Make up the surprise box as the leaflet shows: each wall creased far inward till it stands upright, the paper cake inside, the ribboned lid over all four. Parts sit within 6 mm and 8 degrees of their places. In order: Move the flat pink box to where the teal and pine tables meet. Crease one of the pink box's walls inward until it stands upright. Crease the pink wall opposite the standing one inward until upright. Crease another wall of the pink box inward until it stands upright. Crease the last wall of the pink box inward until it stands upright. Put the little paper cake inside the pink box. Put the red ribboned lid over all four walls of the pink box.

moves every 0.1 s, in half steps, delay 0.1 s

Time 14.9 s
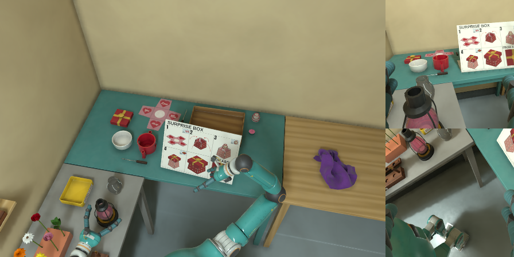C552 R509832433432573508548536580126t500425646i512574647m488574647e591851425 L394853400534508594593511465126t500575645i512426647m488426647e360855273

hold
R500496500 L500496500
R500486498e500488498 L500486498e498498500
R502474498e502474496 L500472498e496490502
R502462498e502462494 L500462498e496480502
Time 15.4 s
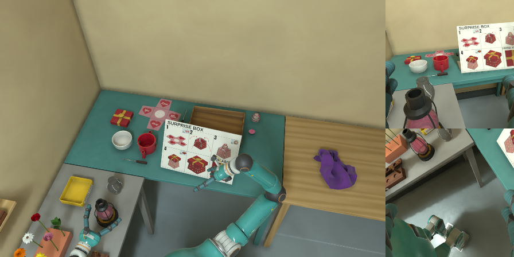C552 R509829433432573508548536580126t500425646i512574647m488574647e591848424 L394850400534507594593511465126t500575645i512426647m488426647e359855273

R500454498e500456494 L502454500e496476504
R500454498502500500500e500456494 L502454500500500500500e494480506
R500454500e503454492 L500454500e496476504
R500458500e505456492 L500458500502500502500e498472502
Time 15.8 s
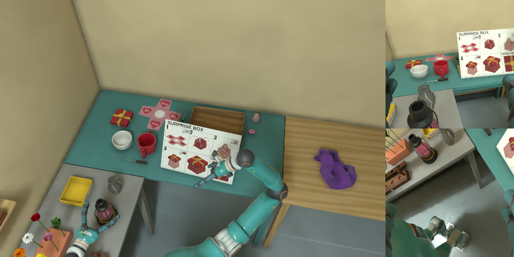C552 R509819432432573508548536580126t500425646i512574647m488574647e591838423 L395840400534507594593511465126t500575645i512426647m488426647e358849274

R500460500e505458492 L500460500e498470502
R500458500e505456492 L500458500e498470502
R500458500e505456490 L498458500e498468502
R500460500e505458492 L500460500e498468502
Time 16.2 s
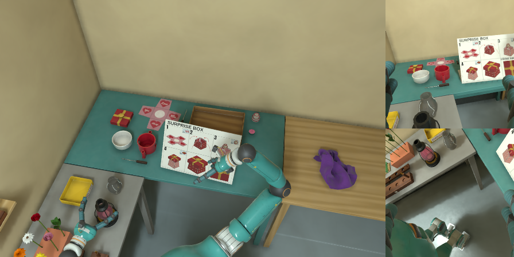C552 R509810432432573508548536580126t500425646i512574647m488574647e592828421 L395831400534507594593512465126t500575645i512426647m488426647e358843275

R500458500e505456492 L500458500e498470504
R500456500e505454490 L500456500e498468502
R500458500e505456490 L500458498e498466502
R500458500e505456490 L500458498e498466502
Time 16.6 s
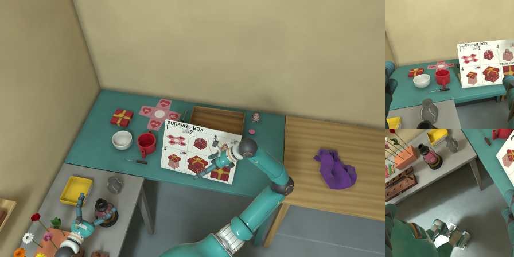C552 R509801432432573508548536580126t500425646i512574647m488574647e592818419 L395822400534507594593512465126t500575645i512426647m488426647e357836275

R500458500e507454488 L498458500e498466502
R500460500e507454486 L498460500e498464502
R500460502e507454486 L498460500500498500500e498466502
R500468502e509460489 L498468502e498470502
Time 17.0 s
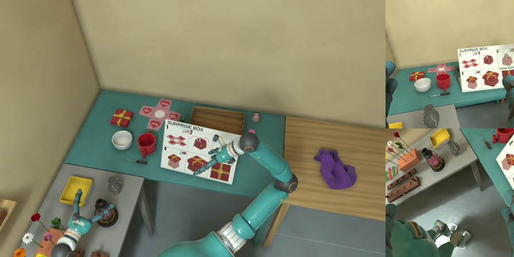C552 R509792432432573508548536580126t500425646i512574647m488574647e594808416 L395813400534507594593512465126t500575645i512426647m488426647e357829276

R498480504e509470493 L498482502498500500500e498476502
R498496506498500500500 L498496502e498492500
L498504502e498506504
Le498508502
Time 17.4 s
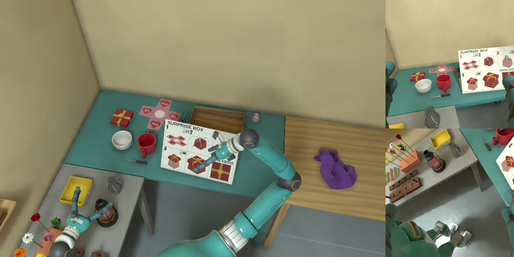C552 R509790433432573507548536580126t500425646i512574647m488574647e595804416 L394811400534508594593511465126t500575645i512426647m488426647e356826276

hold
hold
E499500
E484502
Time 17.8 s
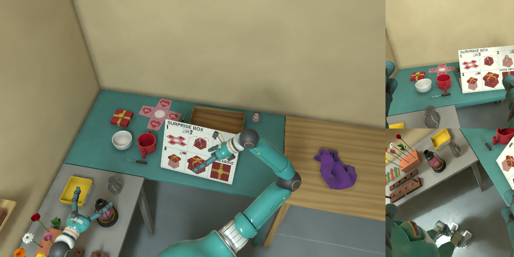C552 R509790433432573507548536580126t500425646i512574647m488574647e595804416 L394811400534507594593511465126t500575645i512426647m488426647e356827276

E458504
E432507
E421508
E433507
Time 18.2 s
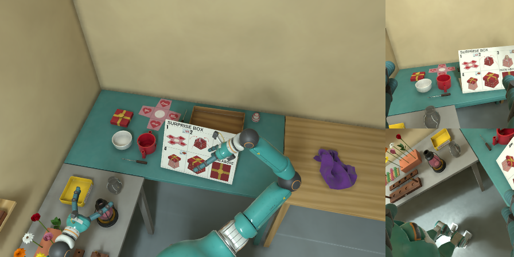C552 R509790433432573507548536580126t500425646i512574647m488574647e595804416 L394811400534507594593511465126t500575645i512426647m488426647e356827276

hold
hold
hold
hold
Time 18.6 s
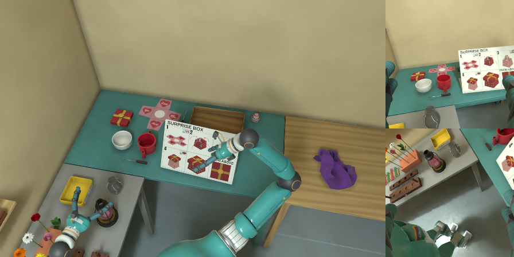C552 R509790433432573507548536580126t500425646i512574647m488574647e595804416 L394811400534507594593511465126t500575645i512426647m488426647e356827276

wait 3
E506501
E526502
E557505
E590507
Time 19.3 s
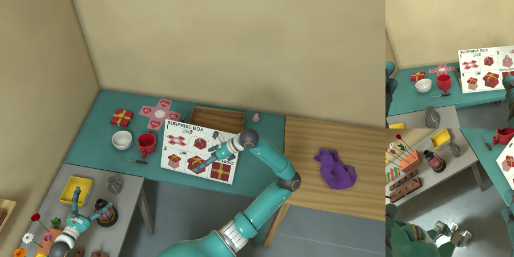C552 R509790433432573507548536580126t500425646i512574647m488574647e595804416 L394811400534507594593512465126t500575645i512426647m488426647e356827276

E619510
E638511
E644512
E636511
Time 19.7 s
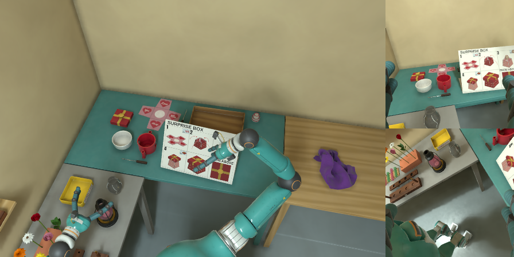C552 R509790433432573507548536580126t500425646i512574647m488574647e595804416 L394811400534507594593512465126t500575645i512426647m488426647e356827276

E616509
E584507
E549504
hold
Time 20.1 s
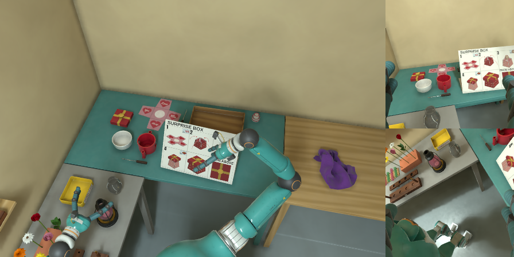C552 R509790433432573507548536580126t500425646i512574647m488574647e595804416 L394811400534507594593512465126t500575645i512426647m488426647e356827276

hold
hold
hold
hold
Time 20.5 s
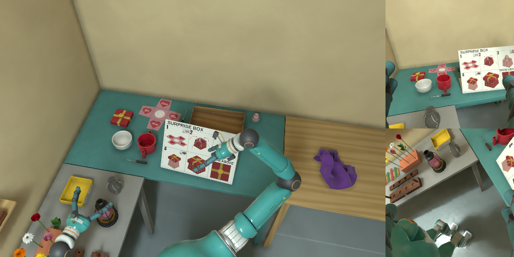C552 R509790433432573507548536580126t500425646i512574647m488574647e595804416 L394811400534507594593512465126t500575645i512426647m488426647e356827276

hold
B501499499
B506497494
B514492484
B524487474
B533482464
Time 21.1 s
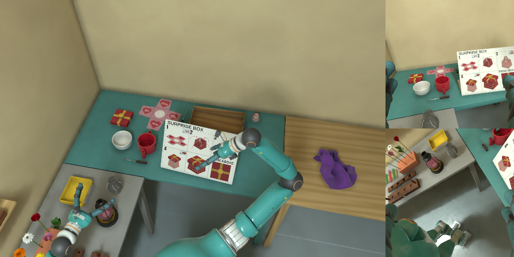C552 R513790437432573511551536578126t500425646i512574647m488574647e599804417 L398811410538507592591512461126t500575645i512426647m488426647e355827288

B540477456
B546473448
B550470443
B555467438
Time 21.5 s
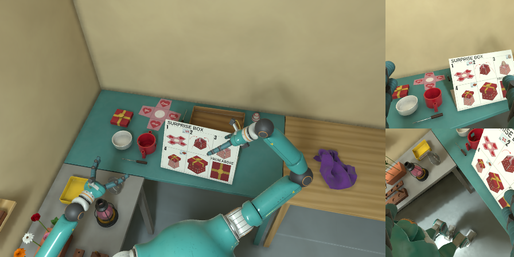C552 R531790455435573520562536570126t500425646i512574647m488574647e613804422 L413811445551507585585512448126t500575645i512426647m488426647e352827331

B557465435
B559464433
B559464433
B557465436
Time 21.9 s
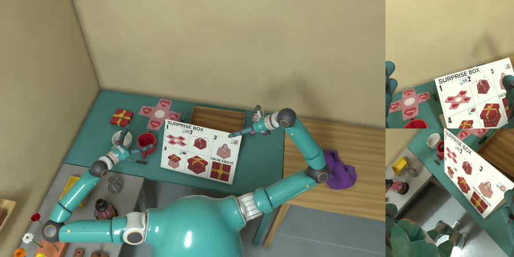C552 R559790475440573533575536556126t500425646i512574647m488574647e632804426 L441811488567507574573511432126t500575645i512426647m488426647e358827387

B554467438
B551469442
B546473448
B539477457
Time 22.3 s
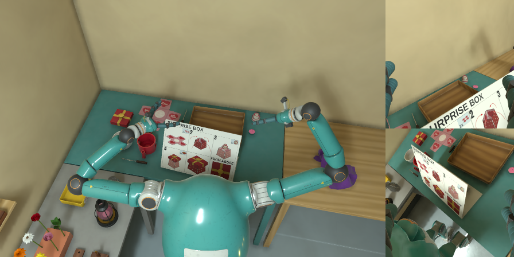C552 R586790487446573542583536542126t500425646i512574647m488574647e649804425 L472811520579508561560511421126t500575645i512426647m488426647e373827435

B532482464
B523487474
B514492483
B506497493
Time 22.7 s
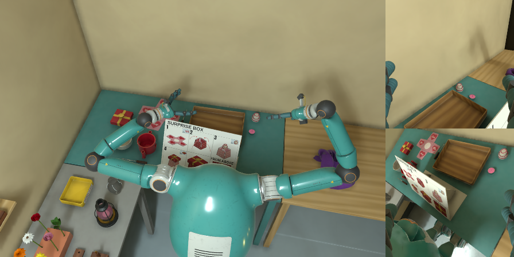C552 R600790490450573547586536535126t500425646i512574647m488574647e658804424 L489811533584508554553511416126t500575645i512426647m488426647e383826457

hold
hold
hold
hold
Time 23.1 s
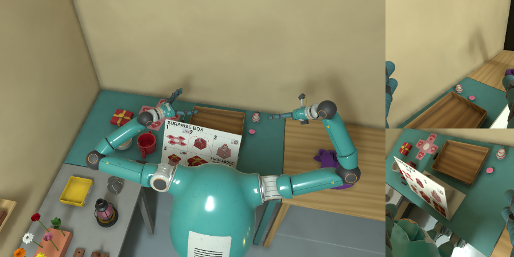C552 R599790490450573547586536535126t500425646i512574647m488574647e658804424 L488811533584507554553512416126t500575645i512426647m488426647e383827457

hold
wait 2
L500500502
L495502507498498500500
L486506518498496502500
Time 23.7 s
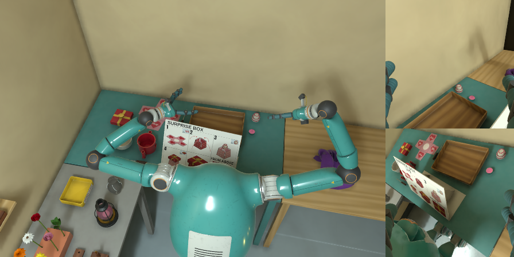C552 R599790490450573547586536535126t500425646i512574647m488574647e658804424 L489811533584507554553511416126t500575645i512426647m488426647e383827457

L476512531496492503500e501516508
L466516544492488503500e501520510
L456522557489486505500e500518512
Re500500498 L447530566487484506500e504520515
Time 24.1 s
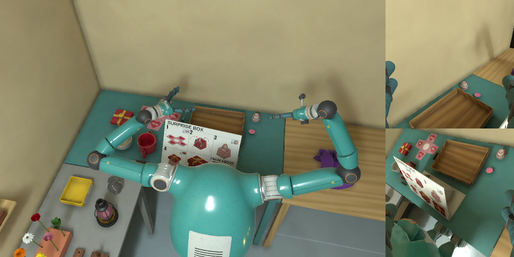C552 R599790490450573547586536535126t500425646i512574647m488574647e658804424 L483814541580512559558509419126t500575645i512426647m488426647e384830459

L440540573483482508500e505530521
L433550578479480507500e507528523
L429564581475478509500e509526525
L429572579472478511500e512528532
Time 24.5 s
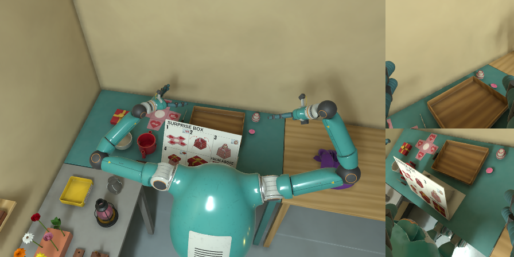C552 R599790490450573547586536535126t500425646i512574647m488574647e658804424 L470824557571524566568501426126t500575645i512426647m488426647e385836464

L429586577468478512500e517532541
L432596574464480513500e520530545
L439598567462480513500e524522550
L446606557457482517500e527522552
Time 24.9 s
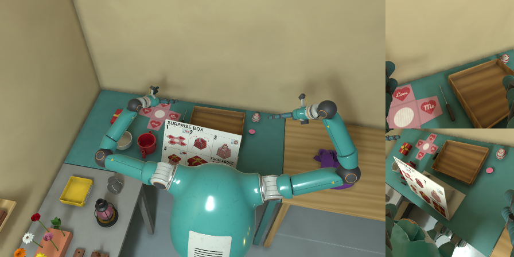C552 R599790490450573547586536535126t500425646i512574647m488574647e658804424 L455844573558547566578491438126t500575645i512426647m488426647e390843473

L453608548457484519500e531516556
L461602539457486521500e533510555
L466598528455486520500e537504559
L469586518457488523500e539498558
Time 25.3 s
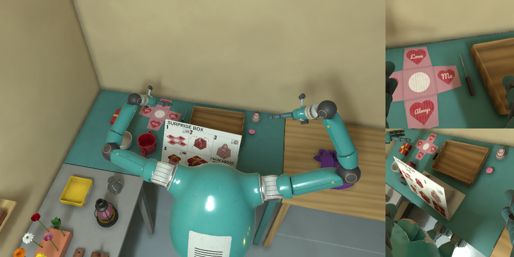C552 R599790490450573547586536535126t500425646i512574647m488574647e658804424 L447865581546570554584485449126t500575645i512426647m488426647e395846483

L472576511458490525500
L475560505460490525500
L478548499462490525500
L478532495466490526500
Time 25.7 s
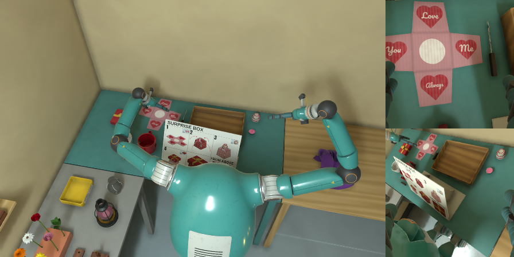C552 R599790490450573547586536535126t500425646i512574647m488574647e658804424 L440883583526592528591486461126t500575645i512426647m488426647e406844497

L479520493471492524500e535478539
L481510491475492521500e530476532
L483504492479492519500e527480528
L485500494484492516500e523484523
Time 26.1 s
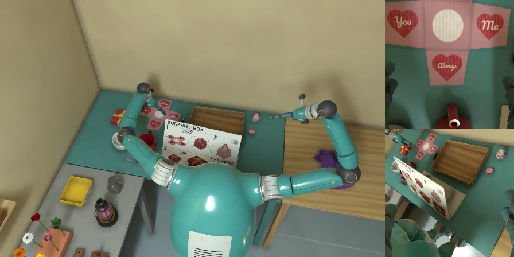C552 R600790490450573547586536535126t500425646i512574647m488574647e658804424 L436887582510599511594494468126t500575645i512426647m488426647e411841503

L487496494486494512500
L491494495491496509500
L496498497495498505500
hold
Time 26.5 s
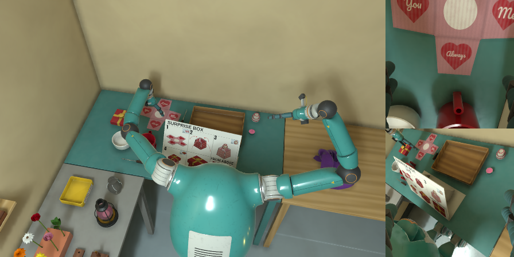C552 R600790490450573547586536535126t500425646i512574647m488574647e658804424 L432886580499600501596501472126t500575645i512426647m488426647e416838507

hold
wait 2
B499500501
hold
hold
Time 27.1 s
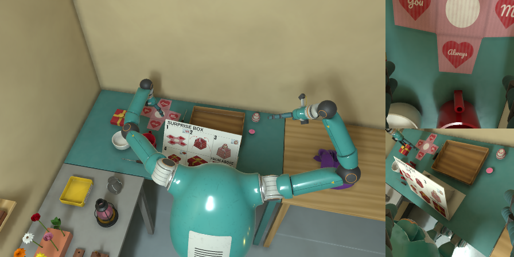C552 R599790490450573547586536535126t500425646i512574647m488574647e658804424 L432886580499600501596501473126t500575645i512426647m488426647e416838507

hold
hold
L508518501500502500500t500496500i500504500m500504500
L516536500500504500500t500488500i500512500m500512500
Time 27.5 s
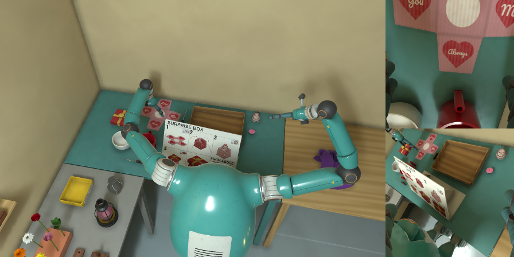C552 R599790490450573547586536535126t500425646i512574647m488574647e658804424 L433887580499600501596501472126t500574646i512427647m488427647e416839507

L520542501t500488500i500512500m500512500
L518536500500504500500t500490500i500511500m500511500
L510522499t500493500i500504500m500504500
Lt500495500i500504500m500504500
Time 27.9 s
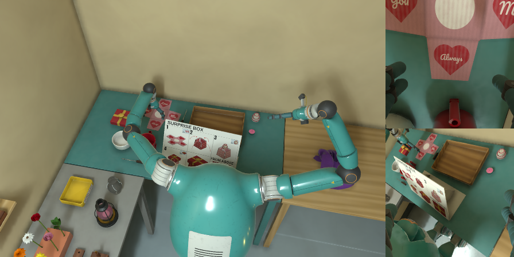C552 R599790490450573547586536535126t500425646i512574647m488574647e658804424 L436895580499600501595501470102t500560646i512441647m488441647e417842507

L500500500t500503500
Lt500492502i500512501m500512501
Lt500498500i500502500m500502500
L500502500t500488500i500508500m500508500
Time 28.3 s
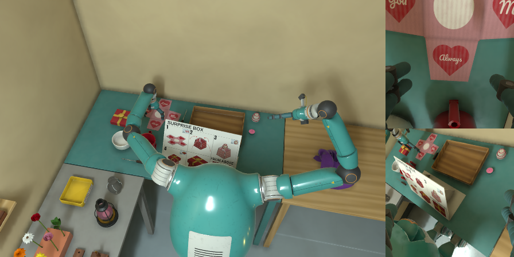C552 R599790490450573547586536535126t500425646i512574647m488574647e658804424 L436895580499600501595501470090t500555647i512448647m488448647e417842507

L500512500t500502499i500498500m500498500
L500528502i500496499m500496499
L500546502t500505499
L500560500
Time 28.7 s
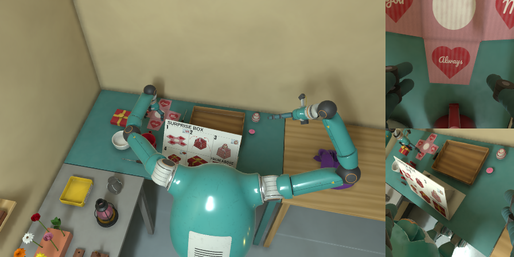C552 R599790490450573547586536535126t500425646i512574647m488574647e658804424 L436900580499600501595501470094t500557646i512445647m488445647e417844507

L500558500
L498546500
L500530500
L500520500
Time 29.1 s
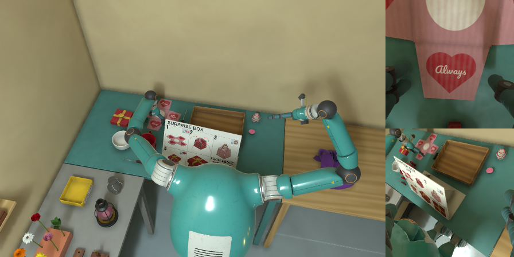C552 R599790490450573547586536535126t500425646i512574647m488574647e658804424 L436910580499600501595501470096t500557646i512444646m488444646e418849506

hold
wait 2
L500500500
L500504500
L500506500
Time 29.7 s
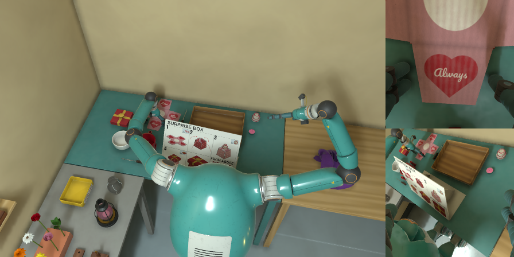C552 R599790490450573547586536535126t500425646i512574647m488574647e658804424 L436911580499600501595501470096t500557646i512444646m488444646e418849506

L500506500
L500506500
L500506500500500502500
hold
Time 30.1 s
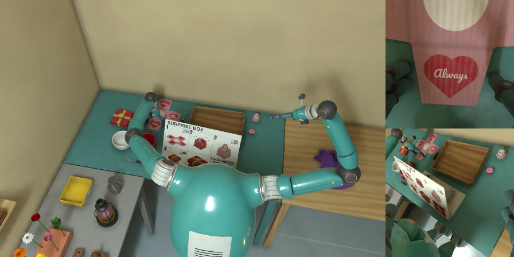C552 R599790490450573547586536535126t500425646i512574647m488574647e658804424 L436912580499600501595501470096t500557645i512444646m488444646e418849507

hold
Lt500501500
L500506500500500500500
L500506500498500500500
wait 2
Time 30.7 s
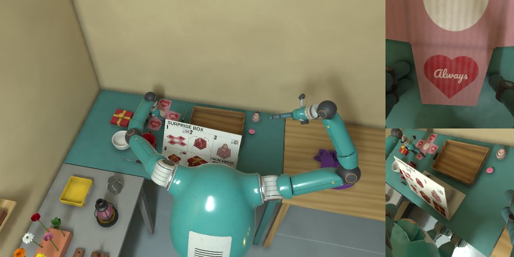C552 R599790490450573547586536535126t500425646i512574647m488574647e658804424 L436912580500600500595500470097t500557645i512444646m488444646e419849507

L500506500
Lm500500501
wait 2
Lt500495500i500506500m500505500
Lm500504500
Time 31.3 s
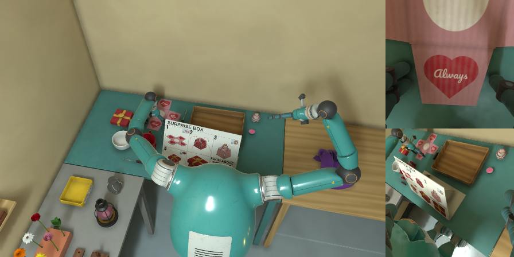C552 R599790490450573547586536535126t500425646i512574647m488574647e658804424 L436912580500600500595500470097t500558645i512444646m488444647e419849507

Li500506500
Lt500495500i500506500m500505500
Li500506500
Li500506500m500505500
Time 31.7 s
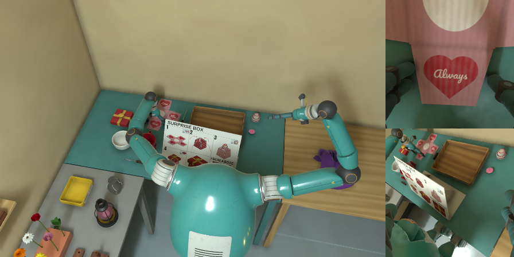C552 R599790490450573547586536535126t500425646i512574647m488574647e658804424 L436912580500600500595500470089t500555645i512451646m488446646e419849507

Lt500496500i500506500m500506500
L500504498t500495500i500506500m500506500
Lt500495501i500506501m500506501
L500506500t500495501i500505501m500506501
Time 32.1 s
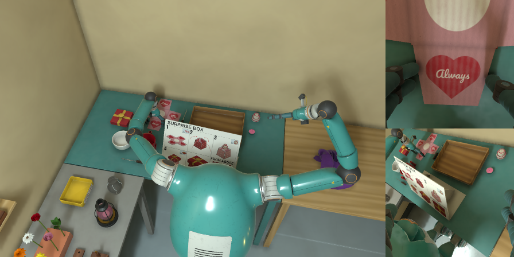C552 R599790490450573547586536535126t500425646i512574647m488574647e658804424 L436912580500600500595500470081t500552645i512457646m488451646e419849507

Lt500500501i500505500m500506500
Li500505500
Li500505500m500505500
L500506498i500505500m500505500
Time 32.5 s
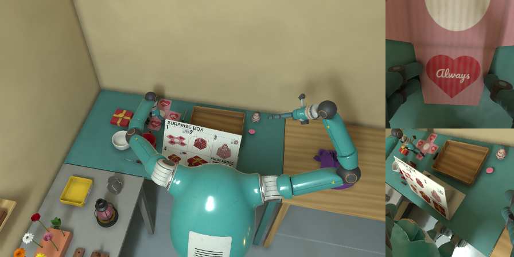C552 R599790490450573547586536535126t500425646i512574647m488574647e658804424 L436912580499600500595501470076t500552646i512459646m488457646e419849507

Lm500505500
Li500501500m500505500
Lm500505500
Lm500505500
Lm500505500
Lm500505500
hold
Lm500505500
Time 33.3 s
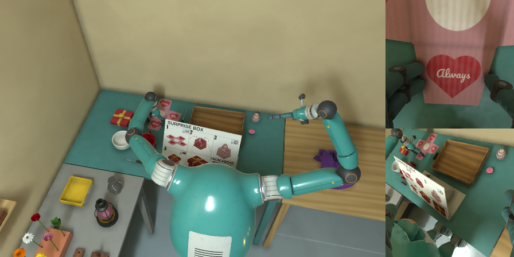C552 R599790490450573547586536535126t500425646i512574647m488574647e658804424 L436912580499600500595501470074t500552646i512460647m488462647e419849507

hold
Lt500493500i500503500m500503500
Lt500488500i500506500m500506500
Lt500485499i500509499m500509499
hold
L502506500
hold
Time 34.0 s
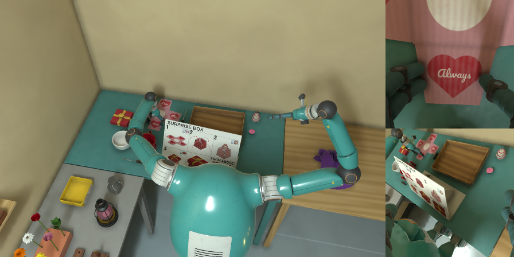C552 R599790490450573547586536535126t500425646i512574647m488574647e658804424 L436912580499600500595501470066t500545645i512461647m488463647e419849507

hold
L500498500
L500496498
L501488496
L499480492
L498466488
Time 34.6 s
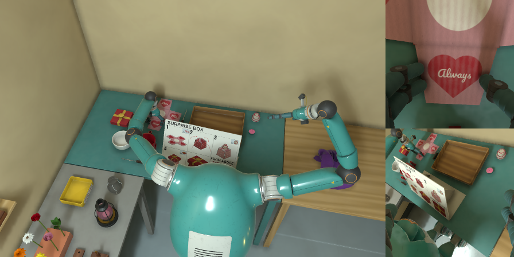C552 R599790490450573547586536535126t500425646i512574647m488574647e658804424 L436910579499600500595500470066t500545645i512461647m488464647e418848506

L498456484502500498500
L498444486506500497500
L498432486510502497500
L498418486513502496500
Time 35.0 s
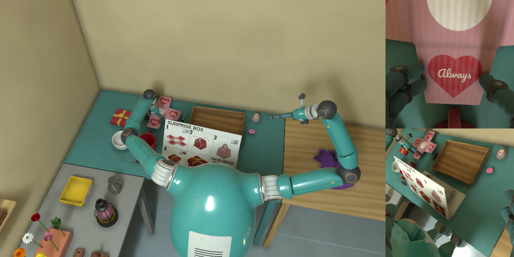C552 R599790490450573547586536535126t500425646i512574647m488574647e658804424 L435900576501600503595500469066t500545645i512461647m488464647e411843502

L498410484513502494500
L498406484513502494500
L498406484513502496500
L498406484513502496500
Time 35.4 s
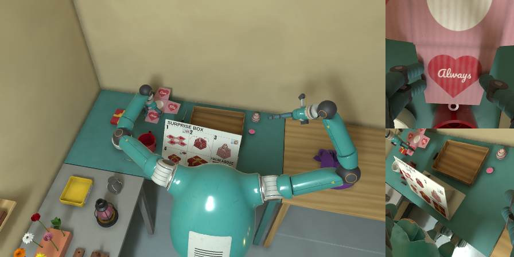C552 R599790490450573547586536535126t500425646i512574647m488574647e658804424 L435880573504599513595500468066t500545645i512461647m488464647e404835496

L498406482513504496500
L500406482513504496500
L503406480515502496500
L507408477515502494500
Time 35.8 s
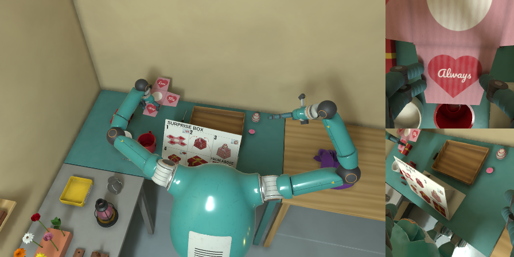C552 R599790490450573547586536535126t500425646i512574647m488574647e658804424 L435860570508597523594501466066t500545645i512461647m488464647e399826491

L510410473513502494500
L516414468513502496500
L527418461513502496500
L539432453513502496500
